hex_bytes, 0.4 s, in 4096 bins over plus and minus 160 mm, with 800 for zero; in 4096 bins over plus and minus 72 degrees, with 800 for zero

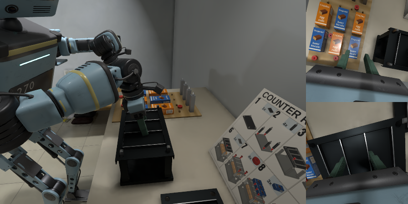R -39 351 469, 21 98 2, 9 0 -100, 69. L -128 305 723, 44 90 4, 9 0 -100, 44. Base. Camera 1307, -1 48 88, 100 2 0

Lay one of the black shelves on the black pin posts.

7FF7FF80C8008008004448008008008008008004DE800800800
